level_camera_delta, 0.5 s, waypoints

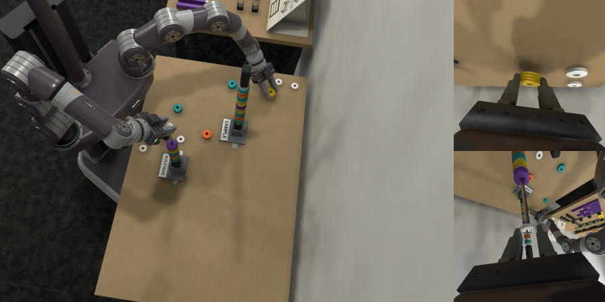R -140 1172 564, 52 71 47, -67 0 74, 31. L 254 1534 907, 46 71 -53, 75 1 66, 39. Base. Camera 1568, 4 93 38, 100 -4 0

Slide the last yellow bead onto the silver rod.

R499585500500500500489 L438409477500521501490 B500500500
